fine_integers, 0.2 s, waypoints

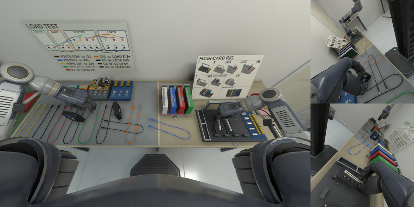R 354 -376 86, -1 1 -100, 11 99 1, 3, tips 15 38 125, 23 56 125, 5 55 125, -10 43 56, -22 42 50. L 347 328 208, 0 -1 -100, 0 100 -1, 23, tips 15 -28 124, 24 -65 125, 6 -66 125, -10 -40 66, -21 -39 60. Base. Head 0 57. Camera 102 0 647, 54 0 -84, 0 -100 0
35448,-37554,8627,-1694,-31297,-169,285,1474,3772,12476,2339,5605,12548,532,5509,12533,-995,4252,5571,-2194,4198,5042,34714,32767,20823,3,-31402,98,2265,1484,-2777,12439,2362,-6533,12535,639,-6551,12507,-996,-3982,6637,-2139,-3881,5955,0,0,0,-11,9994

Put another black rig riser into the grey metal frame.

36426,-40185,6530,-278,-31328,-16,0,1666,5604,11761,2188,4820,12257,528,4569,12054,-1027,4193,5593,-2123,4115,5081,34707,32774,20826,2,-31400,115,2259,1487,-2718,12466,2358,-6576,12540,634,-6492,12502,-1001,-3975,6640,-2075,-3886,5884,4,0,0,-30,9984
